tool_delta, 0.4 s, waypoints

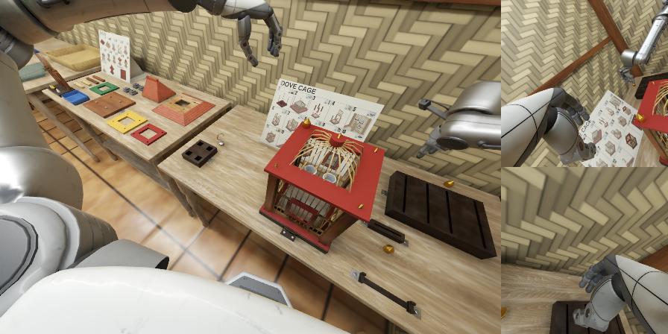R 592 400 403, -1 100 -1, 89 1 46, 39, tips 14 23 134, 26 79 135, 7 78 135, -11 43 71. L 37 153 519, 32 94 13, -87 34 -35, 42, tips 14 -22 134, 25 -80 135, 7 -80 135, -11 -80 131. Base. Camera 584, 0 77 64, 100 0 0

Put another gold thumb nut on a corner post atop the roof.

R428620550499500513501t499500500r500500499 L500500500500500500501t500500500r500499500 B500500500
